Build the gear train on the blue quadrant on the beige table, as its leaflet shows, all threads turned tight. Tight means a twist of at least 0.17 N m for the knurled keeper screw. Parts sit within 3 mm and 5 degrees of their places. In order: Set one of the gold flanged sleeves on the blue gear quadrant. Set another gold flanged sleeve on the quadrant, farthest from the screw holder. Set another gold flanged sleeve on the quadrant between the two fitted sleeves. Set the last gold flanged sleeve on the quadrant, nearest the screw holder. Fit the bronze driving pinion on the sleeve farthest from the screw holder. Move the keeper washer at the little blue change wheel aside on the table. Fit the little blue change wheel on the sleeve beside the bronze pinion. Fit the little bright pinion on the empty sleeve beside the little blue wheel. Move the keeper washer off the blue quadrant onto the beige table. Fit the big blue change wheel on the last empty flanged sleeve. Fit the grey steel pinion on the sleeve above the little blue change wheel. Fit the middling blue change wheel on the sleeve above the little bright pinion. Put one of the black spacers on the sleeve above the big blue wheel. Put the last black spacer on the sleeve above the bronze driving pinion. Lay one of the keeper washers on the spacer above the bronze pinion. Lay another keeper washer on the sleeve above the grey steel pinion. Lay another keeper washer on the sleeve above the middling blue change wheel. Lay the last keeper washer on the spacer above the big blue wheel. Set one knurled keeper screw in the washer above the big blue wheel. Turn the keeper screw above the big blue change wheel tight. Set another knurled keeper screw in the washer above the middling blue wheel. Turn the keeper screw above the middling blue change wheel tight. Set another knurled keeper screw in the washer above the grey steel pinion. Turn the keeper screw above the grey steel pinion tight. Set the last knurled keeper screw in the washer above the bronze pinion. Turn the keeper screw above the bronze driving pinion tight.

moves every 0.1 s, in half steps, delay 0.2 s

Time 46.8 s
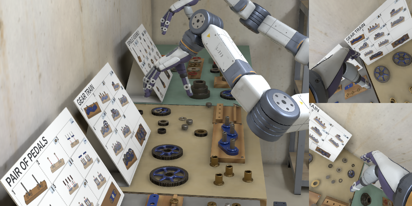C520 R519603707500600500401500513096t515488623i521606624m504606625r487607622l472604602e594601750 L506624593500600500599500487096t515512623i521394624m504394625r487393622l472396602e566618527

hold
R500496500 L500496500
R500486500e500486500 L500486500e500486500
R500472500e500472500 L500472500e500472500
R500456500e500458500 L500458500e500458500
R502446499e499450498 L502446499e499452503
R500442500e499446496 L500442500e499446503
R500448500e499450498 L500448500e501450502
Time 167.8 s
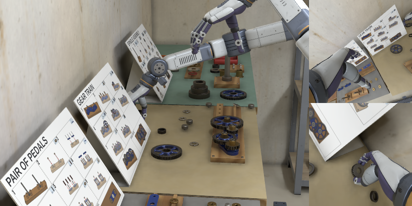C520 R474689706500600500407500464045t515516625i524577626m506577625r490540566l478539560e574621732 L538588574500600500599500487096t515512623i521394624m504394625r487393622l472396602e598588513

Rt501519496i499494498m500493497
R500490500i499492499r500500497l501500497
R500474500t501520496i499488499m499488498r500500497l501500497
R504444499r500500497e500466528
R509412496i499489498m500488497r500500497l500500498e506446545
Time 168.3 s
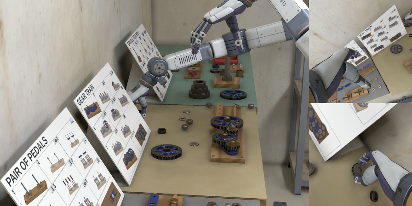C520 R474688706500600500407500464042t515519624i524576625m506577625r490540562l479539556e574621733 L538588574500600500599500487096t515512623i521394624m504394625r487393622l472396602e598588513

R526394488500502500500t501521496r500501497l500500498
R549396477
R575420466499504498500r500501498l500501498
R593446457499506498500
R604472448499508498500
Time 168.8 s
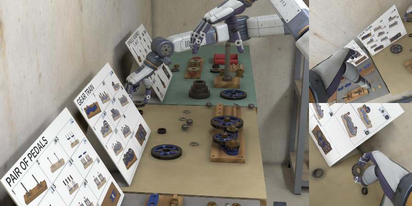C520 R480667703499600501406500465042t515518624i524575625m506575625r490540558l479539553e577610744 L538588574500600500599500487096t515512623i521394624m504394625r487393622l472396602e598588512

R610490441500506500500t502522495r499501499l500501499
R608500436500506500500e525494531
R604504431499506498500
R600504424499506498500r500502499l500501500
R596504419499506498500
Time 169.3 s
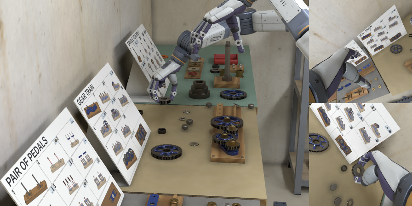C520 R506662689499600501404499470042t515518624i524575625m506575625r490542557l478541551e585605757 L538588574500600500599500487096t515512623i521394624m504394625r487393622l472396602e598588512

R592504416499508498500
R590502415499508498500e475508467
R587502412500506500500
R584502411500506500500
R585504406499506498500
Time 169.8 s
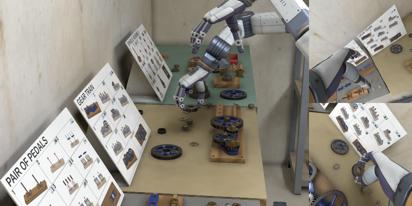C520 R528663670500600500403500476042t515518624i524575625m506575625r490543556l478542551e584608754 L538588574500600500599500487096t515512623i521394624m504394625r487393622l472396602e598588513

R577502409499506498500
R571502411499506498500e460516415
R560502422502506499500
R547502442
R531502463
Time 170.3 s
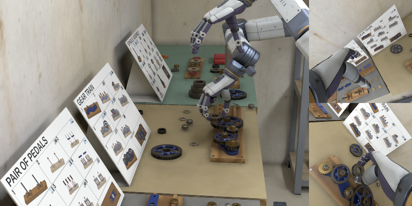C520 R547663647500600500402500482042t515518624i524575625m506575625r490543556l478542551e574612738 L538588574500600500599500487096t515512623i521394624m504394625r487393622l472396602e598588513

R515500482
R505500492
R503500497
hold
hold
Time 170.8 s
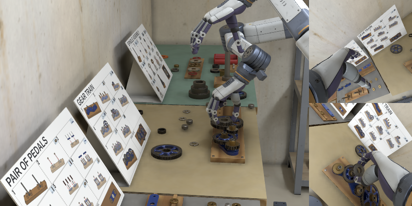C520 R553664640500600501401500483042t515518624i524575625m506575625r490543556l478542551e570614728 L538588574500600500599500487096t515512623i521394624m504394625r487393622l472396602e598588512

hold
R500498500498502501500
hold
R500498500500500500500
R500500500
hold
R500502500
R501512502
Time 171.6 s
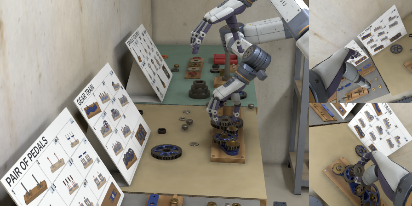C520 R553664640500600500401500483042t515518624i524575625m506575625r490543556l478542551e570614728 L538588574500600500599500487096t515512623i521394624m504394625r487393622l472396602e598588512

R499524503
R500536504
R499540503
R501538502e505516502
R500532500e504512499
